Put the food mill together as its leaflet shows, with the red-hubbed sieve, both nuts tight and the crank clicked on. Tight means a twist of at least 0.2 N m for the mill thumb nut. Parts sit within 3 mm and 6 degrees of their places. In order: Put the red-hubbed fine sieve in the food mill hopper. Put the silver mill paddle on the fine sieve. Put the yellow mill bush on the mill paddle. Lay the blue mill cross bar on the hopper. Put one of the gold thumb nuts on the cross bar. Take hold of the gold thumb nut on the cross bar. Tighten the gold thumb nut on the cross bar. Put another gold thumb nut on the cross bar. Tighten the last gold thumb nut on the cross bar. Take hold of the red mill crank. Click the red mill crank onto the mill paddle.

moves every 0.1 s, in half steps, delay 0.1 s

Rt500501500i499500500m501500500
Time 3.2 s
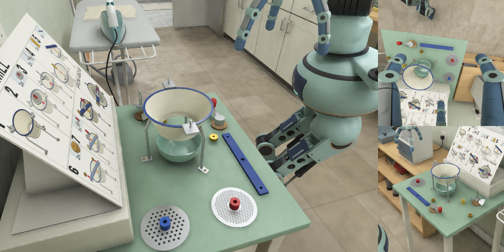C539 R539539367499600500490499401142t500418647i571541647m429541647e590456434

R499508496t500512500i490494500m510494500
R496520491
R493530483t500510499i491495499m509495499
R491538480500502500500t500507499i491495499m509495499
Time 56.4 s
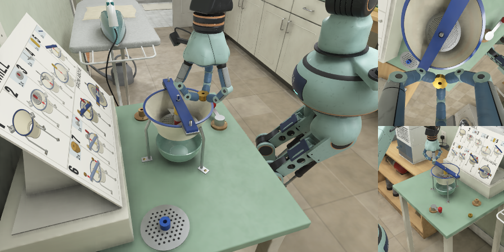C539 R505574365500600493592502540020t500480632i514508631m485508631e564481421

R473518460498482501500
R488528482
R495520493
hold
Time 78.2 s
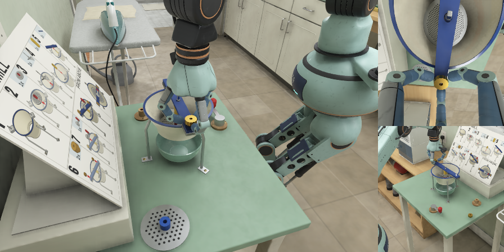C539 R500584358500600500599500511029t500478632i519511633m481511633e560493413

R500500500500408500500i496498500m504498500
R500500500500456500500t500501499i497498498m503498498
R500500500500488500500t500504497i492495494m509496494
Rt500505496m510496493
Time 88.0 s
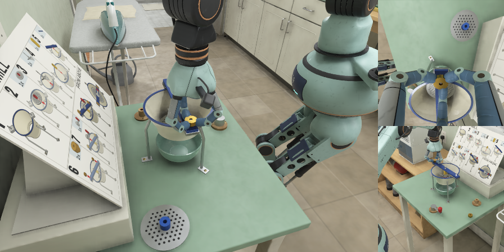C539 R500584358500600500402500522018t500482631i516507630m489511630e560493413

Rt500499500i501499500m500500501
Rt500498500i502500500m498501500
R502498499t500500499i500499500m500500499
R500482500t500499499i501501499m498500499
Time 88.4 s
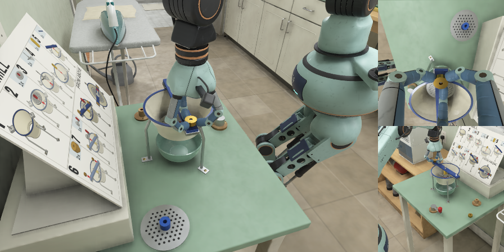C539 R500584358500600500403500523023t500480631i518507631m488513631e560493413

R499464503t500493500i505504500m492502500
R497454524500492500500t500489501i508507501m488503501
R491458550500480500500t500492502i506506502m490502502
R485474578500470500500t500497501
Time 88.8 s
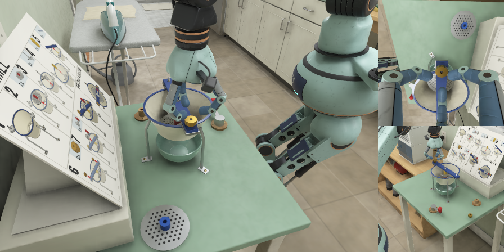C539 R499576363500600500401500516040t500471632i524512632m478515632e562487417

R481490600500462500500i501502501m497500501
R480500608500454500500
R479504611502450499500i500501500
R480506613502446499500
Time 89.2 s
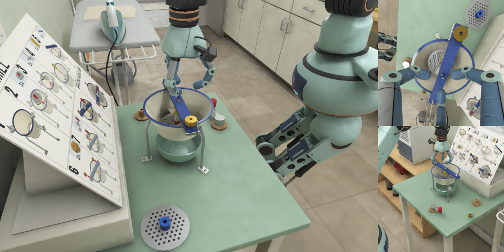C539 R495575386500600500401500483042t500471632i525514633m475515632e561478430

R480504613500442500500
R479506614500440500500
R479508614502438499500
R479520611502438499500
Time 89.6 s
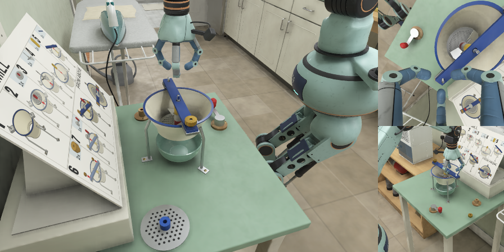C539 R490576411500600500419500442042t500471632i525514633m475515632e561474442

R480534606500438500500
R482556595501440502500
R484576583501442502500
R488588571500446500500
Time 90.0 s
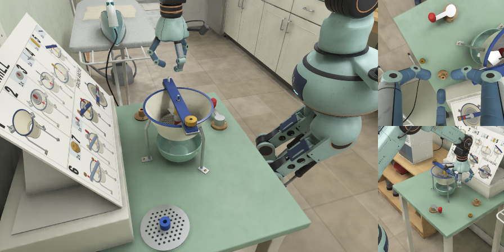C539 R486588432500600500452500412042t500471632i525514633m475515632e556477450

R489592566500446500500
R490592560501452502500
R490590556501458502500
R492584544501468502500
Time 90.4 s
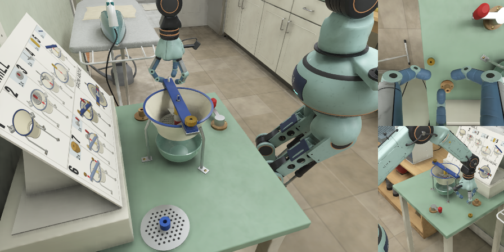C539 R484608445500600500487500401042t500471632i525514633m475515632e547487455

R494572531501478502500
R499558516
R500546507
R499528503
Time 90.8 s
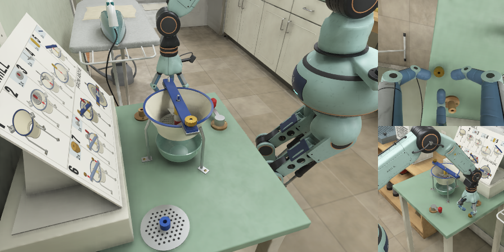C539 R483622450500600500497500400042t500471632i525514633m475515632e542496456

R498510501
R500502500500498500500
hold
hold
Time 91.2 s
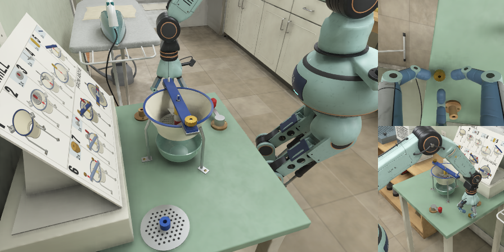C539 R483623450500600500497500400042t500471632i525514633m475515632e542497456

R496510501t500504500i497498500m503498500
R492520503t500503500i497498499m503498499
R494524502t500503500i497499500m503498500
R497524499t500502499i496498498m503498498
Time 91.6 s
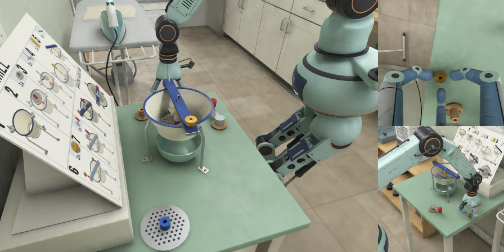C539 R482627450500600500497500400036t500474632i523513632m478513632e540500456

R500522500t500499500i500500501m500500501
R500516500t500502500i497498499m503498499
R500508500500502500500t500503501i497498501m503498501
Ri498499500m502498500
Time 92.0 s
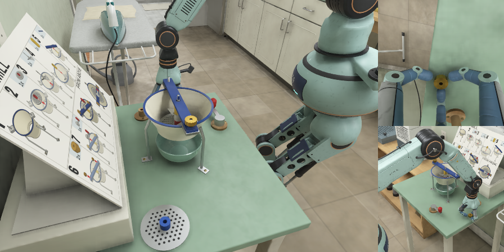C539 R482630450500600500497500400031t500476632i520511632m480512632e539503456

Rt500503498i496497498m504497498
Rt500503500i497498500m503498500
Rt500504501i497498501m503498501
Rt500503501i497499501m503499501
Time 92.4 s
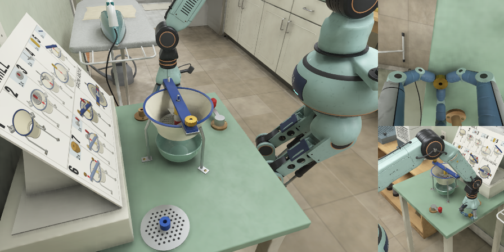C539 R482630450500600500497500400023t500480632i517509632m483509632e539503456

Rt500499500i500500501m500500501
R500502500t500502498i496498497m504498497
Rt500505496i492495494m508495494
Rt500508496i490494493m510494493
Rt500507496
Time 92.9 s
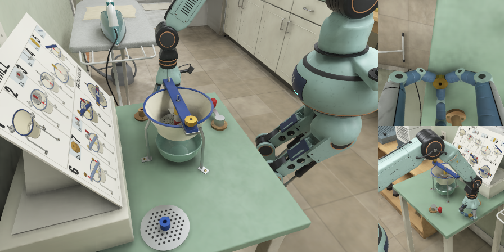C539 R482630450500600500497500400020t500481632i515509631m485509631e539503456

Rm508495495
hold
R500496500i492495495
R500482500500498500500
R501466497500492500500
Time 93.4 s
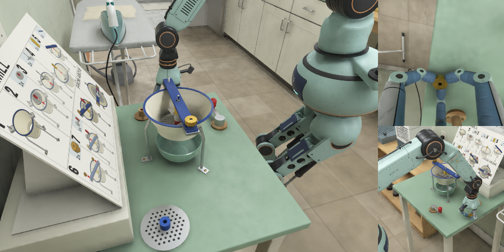C539 R482630450500600500497500400019t500481632i515508631m485509631e540502456

R502448489498480501500
R501436480498466501500
R502424467500448500500
R502414457502434499500
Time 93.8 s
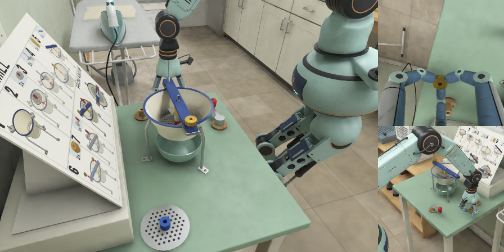C539 R482618447499600500516500401019t500481632i515508631m485509631e544492455

R503410452502424499500
R503414452499420498500
R502416450499420498500
R504416449500420500500
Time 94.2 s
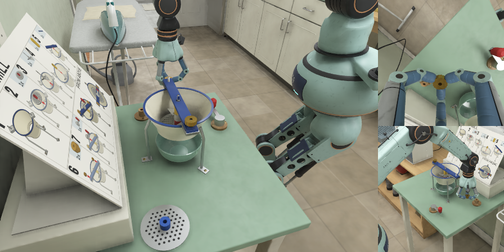C539 R483598436500600500568500427019t500481632i515508631m485509631e552482450

R503418444500420500500
R503420437499418498500
R504432427499422498500
R506444421499430498500
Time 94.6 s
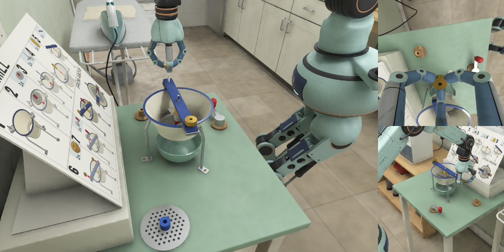C539 R484581424499600500598501478019t500481632i515508631m485509631e557476446

R506468423500444500500
R504490434500462500500
R502512460499480498500
R501526480
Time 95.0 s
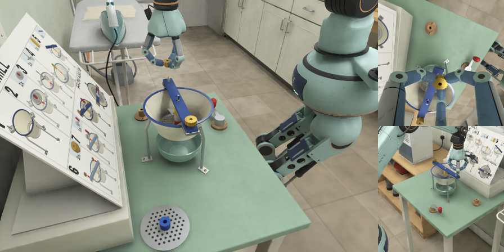C539 R485575408500600501599500515019t500481632i515508631m485509631e558478439

R500520493
hold
hold
hold
R501502502
